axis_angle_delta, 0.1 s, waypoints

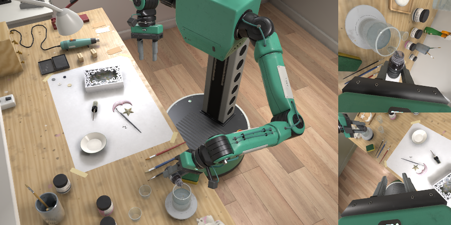R 498 8 1125, 30 28 -91, 40 -90 -15, 44. L 743 343 939, 49 -52 -70, 64 -33 69, 35. Camera 1183 724 1915, -50 -44 -75, -67 75 0

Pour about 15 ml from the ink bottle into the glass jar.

right position: 0.1 1.4 -3.0; rotation: 0.39 -0.62 0.68 9.2
left position: 0.1 0.0 0.1; rotation: -0.94 0.35 0.01 2.9; gripper: 3.2
